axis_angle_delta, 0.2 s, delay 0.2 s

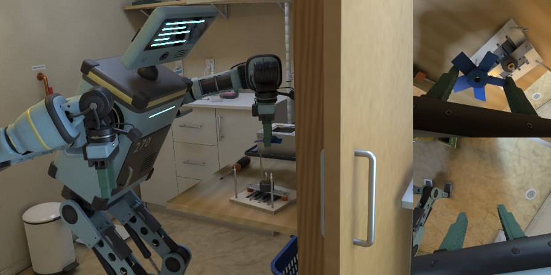R 290 -473 172, 0 0 -100, 39 -92 0, 50. L 535 18 169, 0 1 -100, 25 -97 -1, 74. Base. Camera 934 -1262 542, -42 87 -26, 91 41 -7

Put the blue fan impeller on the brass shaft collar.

right position: 0.0 0.0 0.0
left position: 0.0 0.0 0.0; gripper: 3.4
base: 0.5 -0.1 -2.5
